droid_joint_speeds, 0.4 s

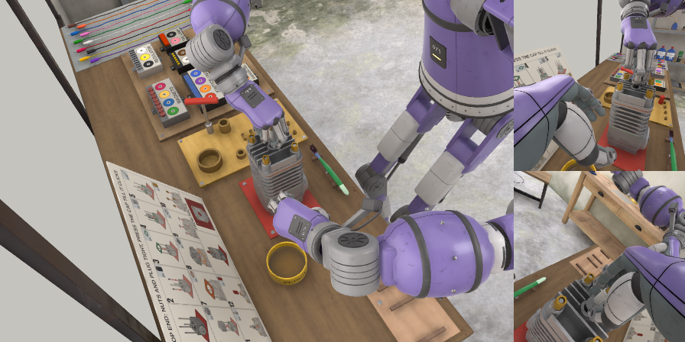R joints 108 30 -90 85 124 -67 -62, 465 2 228, -5 6 -100, -34 94 7, 14, tips 15 31 124, 24 61 126, 7 60 125, -10 43 55. L joints 77 54 -54 81 123 -71 -27, 488 178 213, -40 -48 -78, -64 76 -13, 49, tips 15 -15 124, 24 -78 126, 6 -79 125, -10 -41 66. Torso joints 467. Base. Camera 678 537 891, -18 -57 -80, -89 43 -11

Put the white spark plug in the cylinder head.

[-0.02, 0.05, -0.02, 0.08, -0.06, 0.12, 0.13, 0.99, 0.000, 0.000, 0.000, 0.000, 0.000, 0.000, 0.000, 0.000, 0.000, 0.000, 0.000, 0.000, 0.00, 0.00, 0.00, 0.00, 0.00, 0.00, 0.00, 0.49, 0.000, 0.000, 0.000, 0.000, 0.000, 0.000, 0.000, 0.000, 0.000, 0.000, 0.000, 0.000, 0.000, 0.000, 0.000, 0.000]
